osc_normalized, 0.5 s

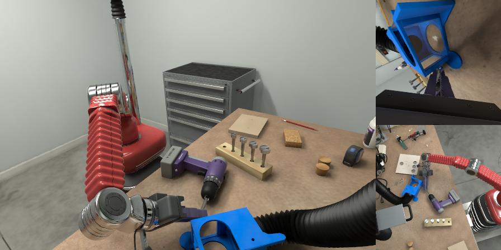R 688 -261 30, 27 77 -58, -72 -23 -65, 11. Camera 935 -610 524, -55 70 -45, 80 60 -5

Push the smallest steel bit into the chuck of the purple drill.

[-0.037, 0.120, -0.004, 0.000, 0.000, 0.000, 1.00]
